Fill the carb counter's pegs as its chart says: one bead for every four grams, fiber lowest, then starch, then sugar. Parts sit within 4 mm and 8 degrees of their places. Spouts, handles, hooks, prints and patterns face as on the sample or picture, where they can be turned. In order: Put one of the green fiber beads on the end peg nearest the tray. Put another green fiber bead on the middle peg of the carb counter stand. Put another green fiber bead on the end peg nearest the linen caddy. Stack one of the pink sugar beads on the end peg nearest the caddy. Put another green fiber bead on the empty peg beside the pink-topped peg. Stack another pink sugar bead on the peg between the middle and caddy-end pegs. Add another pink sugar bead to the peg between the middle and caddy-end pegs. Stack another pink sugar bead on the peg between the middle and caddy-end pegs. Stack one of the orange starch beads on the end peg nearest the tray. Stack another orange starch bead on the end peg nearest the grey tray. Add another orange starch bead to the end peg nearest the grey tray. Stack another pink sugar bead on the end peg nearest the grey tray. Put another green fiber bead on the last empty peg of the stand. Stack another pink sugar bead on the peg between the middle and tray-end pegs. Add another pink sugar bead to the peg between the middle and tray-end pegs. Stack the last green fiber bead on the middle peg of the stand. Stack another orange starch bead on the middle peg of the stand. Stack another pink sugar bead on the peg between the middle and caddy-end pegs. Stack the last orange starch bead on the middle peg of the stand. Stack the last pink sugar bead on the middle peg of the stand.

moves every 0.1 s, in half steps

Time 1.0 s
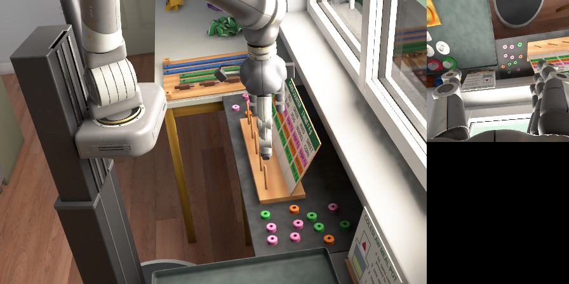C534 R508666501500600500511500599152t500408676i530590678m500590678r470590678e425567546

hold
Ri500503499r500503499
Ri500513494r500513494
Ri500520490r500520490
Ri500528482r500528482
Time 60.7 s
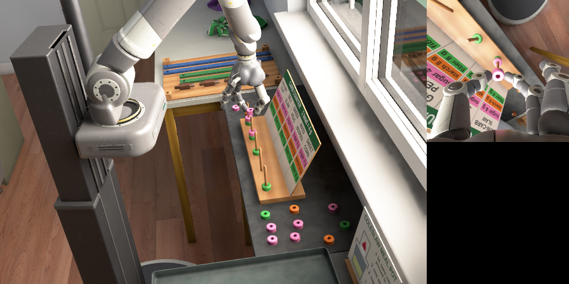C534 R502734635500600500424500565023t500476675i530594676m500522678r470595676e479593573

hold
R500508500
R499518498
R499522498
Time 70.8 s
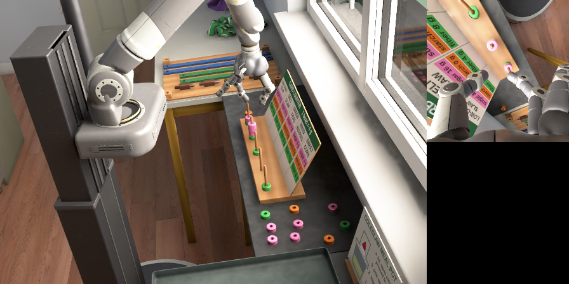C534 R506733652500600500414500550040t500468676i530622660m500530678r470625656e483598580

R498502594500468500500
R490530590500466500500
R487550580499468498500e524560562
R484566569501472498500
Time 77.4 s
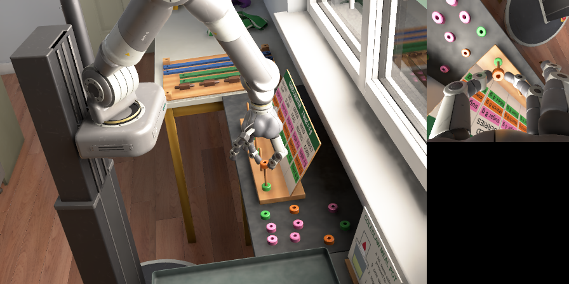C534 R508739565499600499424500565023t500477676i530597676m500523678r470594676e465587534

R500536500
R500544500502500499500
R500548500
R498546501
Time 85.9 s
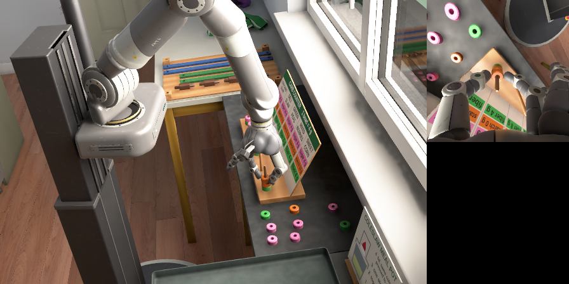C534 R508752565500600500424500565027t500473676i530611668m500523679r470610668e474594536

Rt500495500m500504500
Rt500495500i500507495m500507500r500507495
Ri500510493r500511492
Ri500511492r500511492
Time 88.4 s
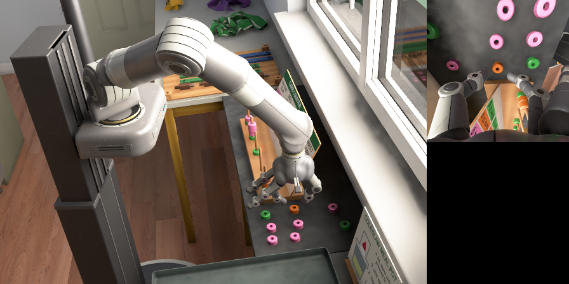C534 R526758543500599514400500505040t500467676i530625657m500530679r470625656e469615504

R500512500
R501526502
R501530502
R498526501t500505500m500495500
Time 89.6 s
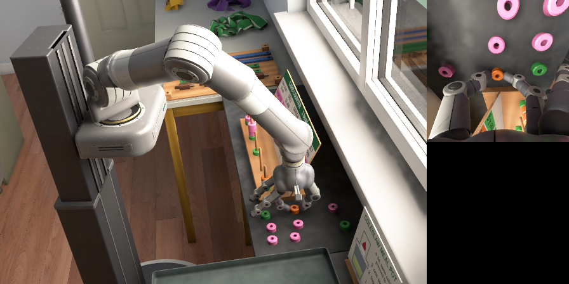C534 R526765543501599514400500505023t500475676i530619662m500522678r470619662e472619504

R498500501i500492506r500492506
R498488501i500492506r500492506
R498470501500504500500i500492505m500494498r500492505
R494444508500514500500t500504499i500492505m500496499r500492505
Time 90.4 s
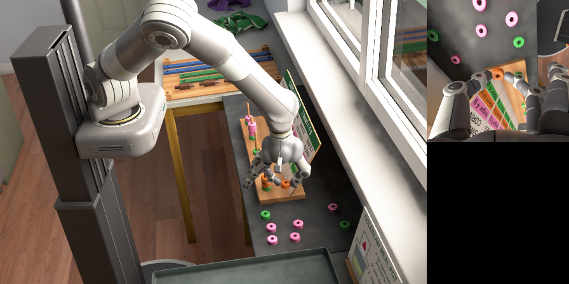C534 R520743550505599513405501532023t500476676i530607670m500522678r470606670e462601510

R458438549501536502500t500505499i500498501m500493498r500499501
R454454557500532500500i500497502m500492498r500496503
R450470560500528500500t500506498i500495503m500491497r500493504
R462486548501516502500i500494503r500492504
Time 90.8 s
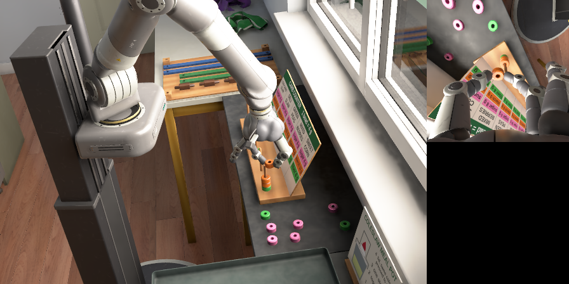C534 R510734562508599511415501553023t500476676i530604672m500522678r470602673e456587523

R477494529502506501500
R489500513i500496502r500495502
Rt500503499i500497501m500494498r500499501
R499500502t500502500i500502499m500496499r500504498
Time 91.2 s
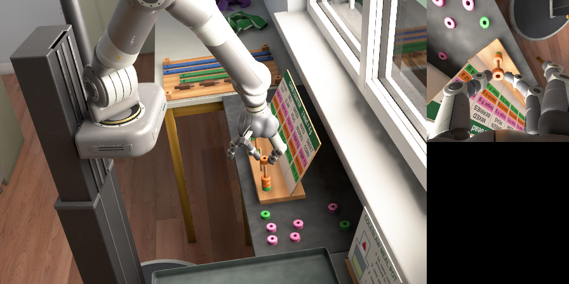C534 R508734565508599512416500554023t500476676i530598675m500522678r470597675e455585526

Ri500506496r500509496
Ri500509495r500509495
Rt500503499i500508496r500508496
R502502499
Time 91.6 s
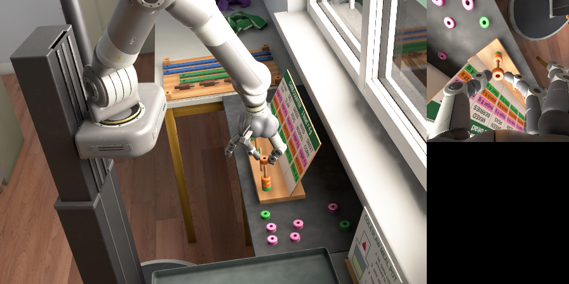C534 R508734565508599512416500554024t500476676i530608670m500523678r470608670e455585525

R500510500i500503498r500503498
R498518501
R498522501i500501499r500502499
R501522502
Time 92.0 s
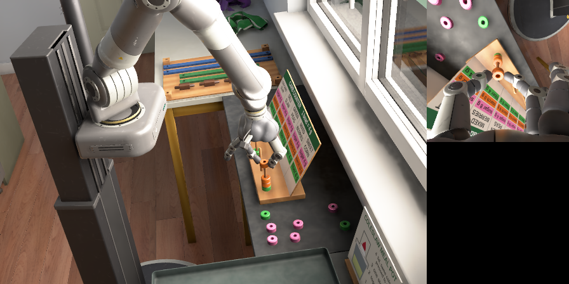C534 R508738565507599512416500554024t500476676i530609668m500523678r470611668e458586526

R500526500
R500530500r500502498
R500532500r500504497
R500530500t500502499m500497499r500503498
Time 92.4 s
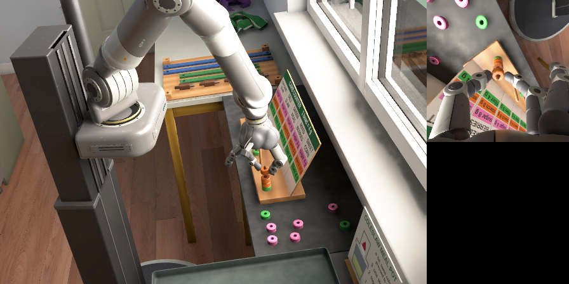C534 R508745565507599512416500554024t500476676i530610668m500523678r470613666e464590527

R500524500t500501500m500499500r500500501
R500518500t500499500m500501500r500497502
Rt500498500m500502500r500497502
Rt500496500m500503500
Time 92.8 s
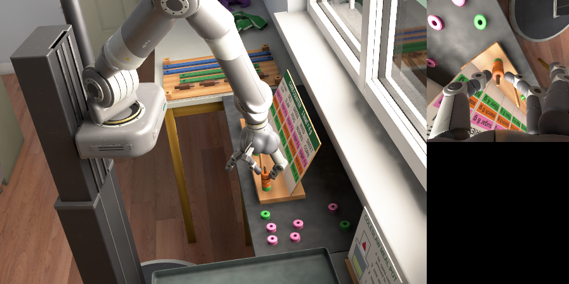C534 R508748565508599512416500554027t500474676i530610668m500524678r470611668e467592529

Rt500495500m500504500
Rt500493500i500507495m500506500r500506495
Ri500511492r500509493
Ri500512491r500511492
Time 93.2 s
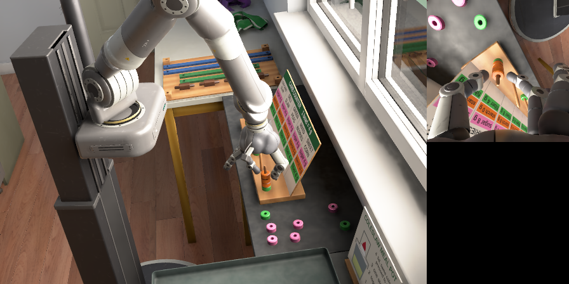C534 R508748565508599512416500554038t500468676i530617663m500530678r470617663e467592529

Ri500509493r500508493
R497490497r500505496
R495480489498502501500r500502498
R484474465i500501499r500505496
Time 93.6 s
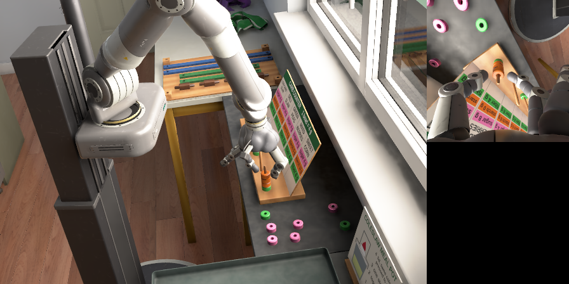C534 R507745563508599511416500555040t500467676i530624658m500531678r470622660e465590528

R472474439497504503500
R478486417495506504500r500503497
R488502406493508506500r500501499
R502516404491510507500
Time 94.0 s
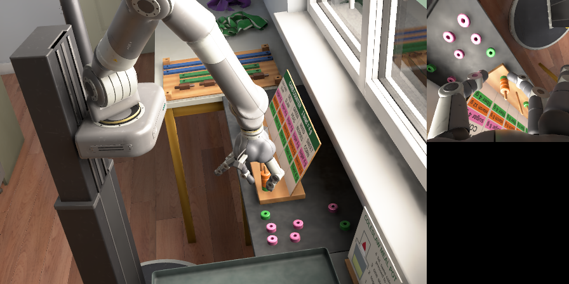C534 R503743545505600507419500559040t500467676i530624657m500531678r470625657e456588520

R510524402491510507500
R513530405491508507500
R513536407491508507500
R515542415493506504500
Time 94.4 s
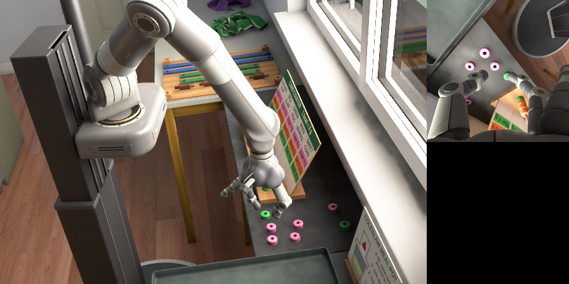C534 R506751524500600501423499564040t500467676i530624657m500531678r470625657e457595512

R514544425496504501500
R509536450
R503526474
R502514491
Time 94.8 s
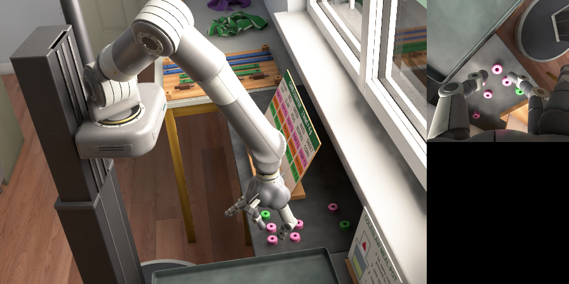C534 R507758514500600501424499565040t500467676i530624657m500531678r470625657e459602506

hold
R502500499
hold
R500500500
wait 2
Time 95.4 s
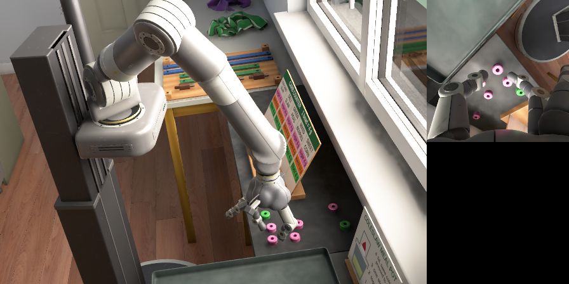C534 R507758514500600500424500565040t500467676i530624657m500531678r470625657e460603506

R500512500
R500524500
R500528500
R501526502t500504500m500496500
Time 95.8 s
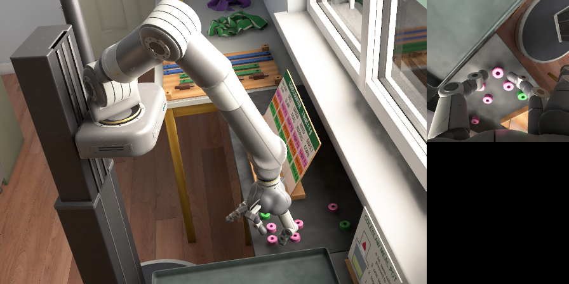C534 R508763514500600500424500565040t500467676i530624657m500531678r470625657e462606506

R500520500t500511500m500494500
R500512500t500507500
R500506500t500506500m500494500
R500502500t500504500m500494500
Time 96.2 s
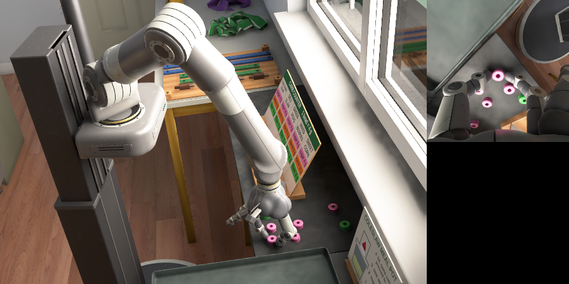C534 R508765514500600500424500565026t500475676i530624657m500524678r470625657e464608505

Rt500503499m500496499r500499501
Rt500506498i500494505m500492497r500495504
Rt500506498i500493506m500491497r500493506
Rt500507498i500493506m500491497r500493506
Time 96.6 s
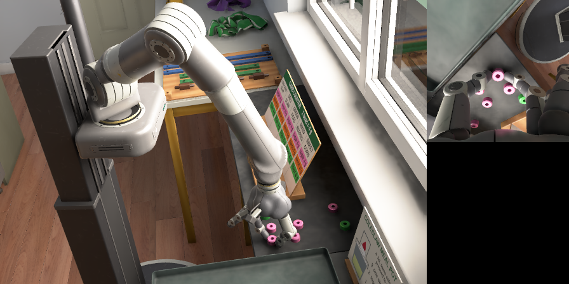C534 R508766514500600500424500565023t500476676i530619662m500523678r470620661e464608506

Ri500492506r500492506
R499488502i500492506r500492506
R500472508i500492506m500491497r500492506
R499452525i500492505r500492505
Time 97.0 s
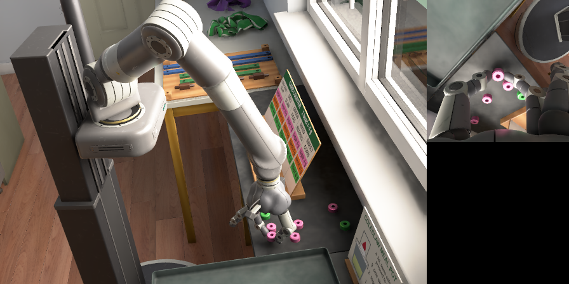C534 R508761515500600500424500565023t500477676i530611668m500523678r470611668e463606506

R499434546i500492505r500492505
R500432566i500493504r500492505
R503438582i500493504r500492504
R505446592
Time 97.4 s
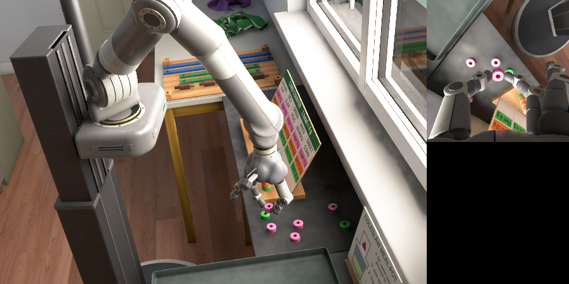C534 R508747531501600500424501565023t500477676i530602673m500523678r470601673e459594515

R504452596
R503456599i500497501r500495502e502472545
R503460599e502476543
R502466595i500497501r500496502e504480545
